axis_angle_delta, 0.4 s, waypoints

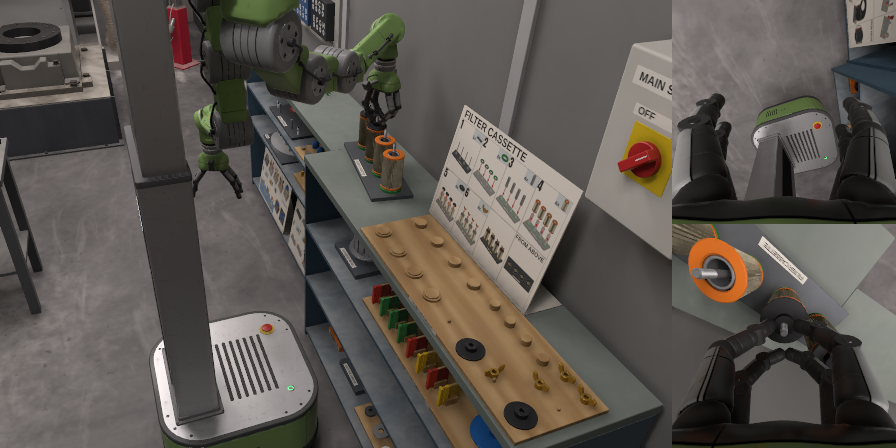R 531 203 903, 1 0 -100, -50 87 -1, 17, tips 19 -16 147, 18 17 146, -18 7 143, -18 -6 143. L 74 433 606, 0 0 -100, 93 -36 0, 126, tips 18 74 147, 18 -74 147, -18 -74 147, -18 74 147. Base. Camera -184 -1226 1622, 31 76 -57, 93 -36 3

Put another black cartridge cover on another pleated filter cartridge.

right position: 0.0 -0.1 -0.2; gripper: 2.3; thumb: 0.0 -0.2 0.0; index: 0.0 0.3 0.0; middle: 0.0 0.2 0.0; ring: 0.0 -0.4 0.0
base: 0.0 0.0 0.0
